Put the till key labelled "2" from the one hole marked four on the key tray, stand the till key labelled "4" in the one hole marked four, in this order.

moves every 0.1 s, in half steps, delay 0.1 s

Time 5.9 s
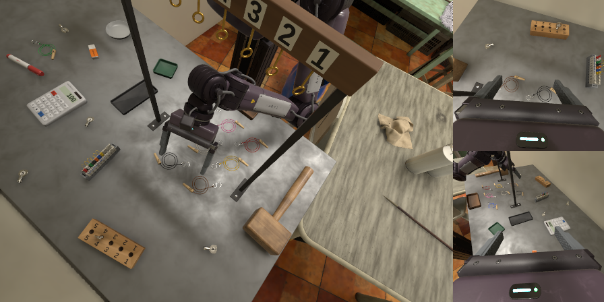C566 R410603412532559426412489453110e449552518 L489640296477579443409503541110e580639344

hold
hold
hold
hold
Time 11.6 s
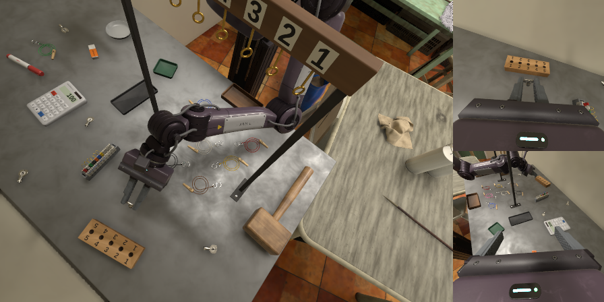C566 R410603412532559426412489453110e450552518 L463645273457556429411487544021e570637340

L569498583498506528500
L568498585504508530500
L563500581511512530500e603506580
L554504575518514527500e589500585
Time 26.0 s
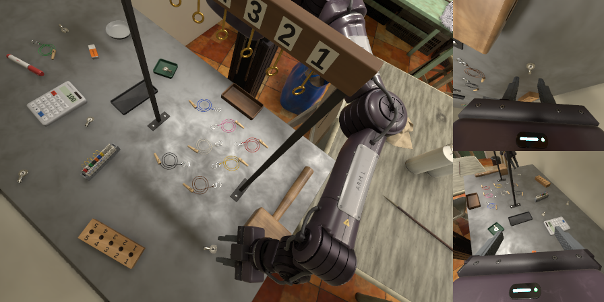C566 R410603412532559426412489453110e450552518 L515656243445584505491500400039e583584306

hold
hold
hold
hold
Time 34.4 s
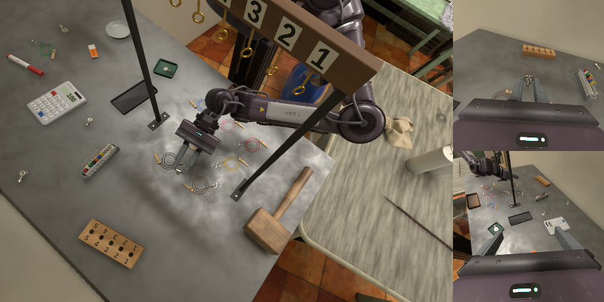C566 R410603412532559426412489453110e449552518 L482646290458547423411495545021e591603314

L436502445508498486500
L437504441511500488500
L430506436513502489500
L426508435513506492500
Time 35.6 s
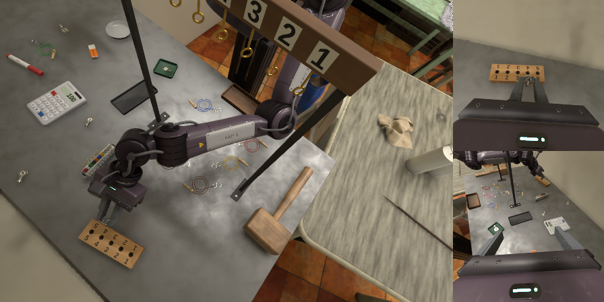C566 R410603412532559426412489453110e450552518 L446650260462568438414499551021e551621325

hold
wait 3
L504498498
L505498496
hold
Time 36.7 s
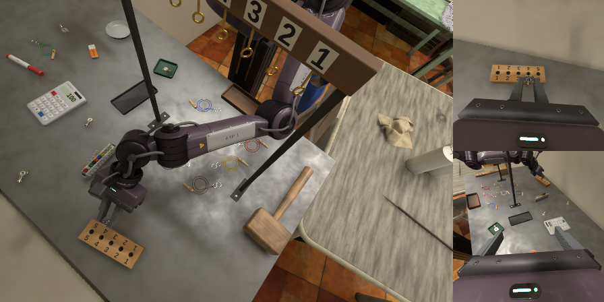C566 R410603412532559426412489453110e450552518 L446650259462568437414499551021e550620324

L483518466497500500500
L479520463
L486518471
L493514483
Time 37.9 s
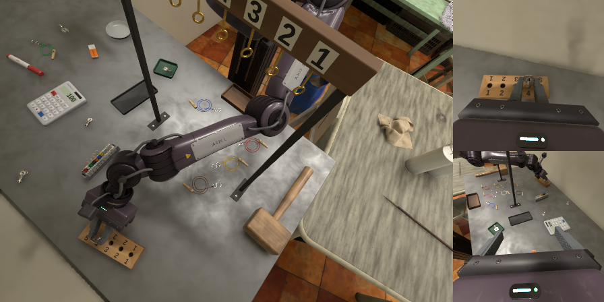C566 R410603412532559426412489453110e450552518 L440657250461565435414500551021e544616324

L504500501486500510500
L505500503482500512500
L505500503479500512500
L505500506480500511500
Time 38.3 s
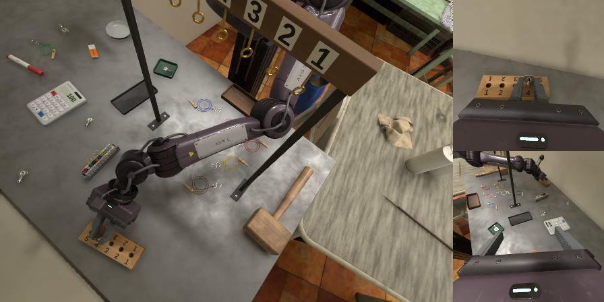C566 R410603412532559426412489453110e450552518 L440658250457554428414500551021e549618323

L505500506483500510500
L505500503486500510500
L503500502491500506500
hold
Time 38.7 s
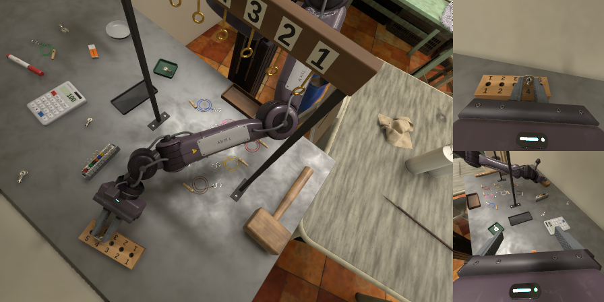C566 R410603412532559426412489453110e450552518 L441658251453542422414500551021e551619323

L503498500
hold
hold
L504502501
L504504501
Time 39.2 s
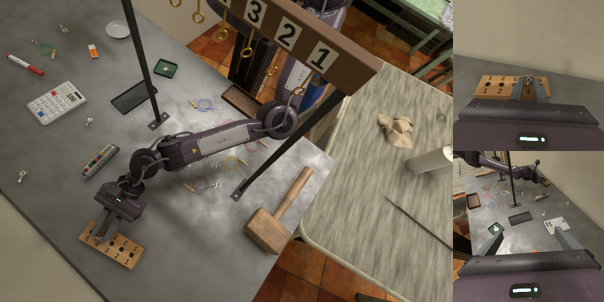C566 R410603412532559426412489453110e450552518 L441658251453541422414500551021e551619323

L502506501
L502506501500500500513e489506509
hold
hold
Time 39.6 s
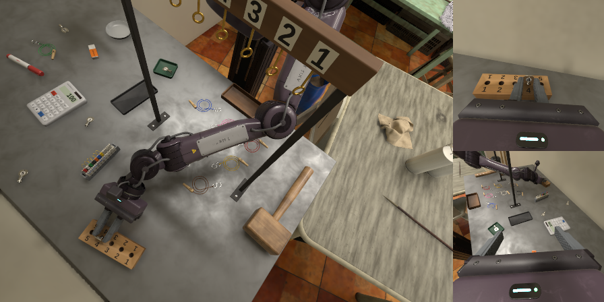C566 R410603412532559426412489453110e450552518 L441660251453541422414500551021e550620324

hold
hold
L503500500
hold
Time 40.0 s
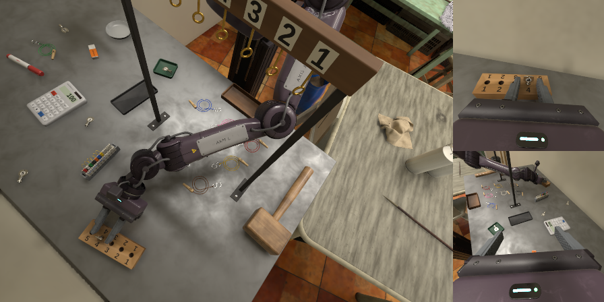C566 R410603412532559426412489453110e450552518 L441660251453541422414500551034e550620324

hold
hold
L507492507500500500503
L512484514500500500508
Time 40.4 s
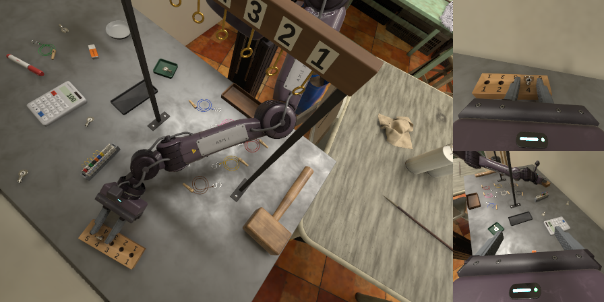C566 R410603412532559426412489453110e450552518 L441659251453541422414500551034e551620324

L517472522504500498500
L522460531512500494508
L524454539520500489500
L524454542522498486503
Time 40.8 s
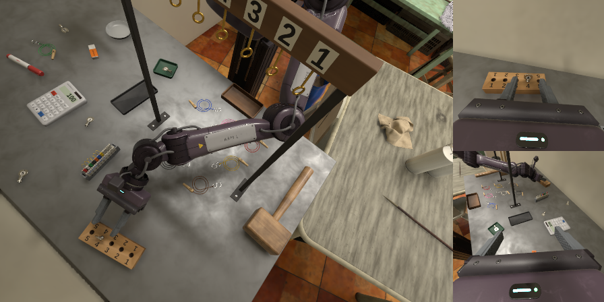C566 R410603412532559426412489453110e450552518 L445652258455550426414500551046e557620323

L523458536521500488500
L520464531518500488500
L517472522513500492500
L511482515511500495500
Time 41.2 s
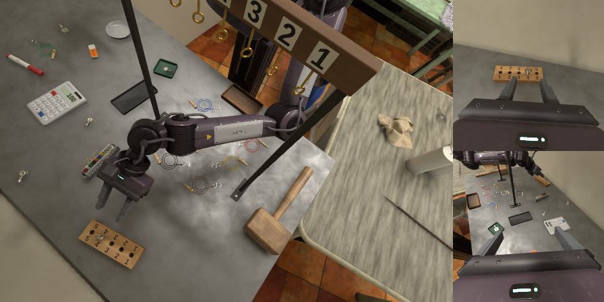C566 R410603412532559426412489453110e450552518 L449644265460562433414500551049e558623325

L507492507
hold
hold
L504498501
hold
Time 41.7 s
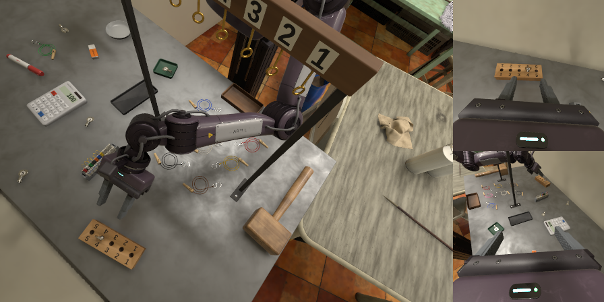C566 R410603412532559426412489453110e450552518 L450643266461564434414500551049e557624326

hold
hold
hold
hold
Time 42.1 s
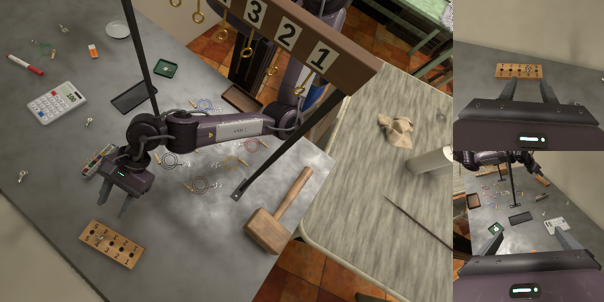C566 R410603412532559426412489453110e450552518 L450643266461564434414500551049e557624326

hold
hold
hold
hold
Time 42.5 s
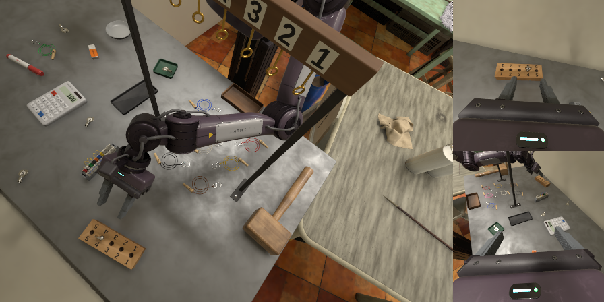C566 R410603412532559426412489453110e450552518 L450643266461564434414500551049e557624326

hold
hold
hold
hold
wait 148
done
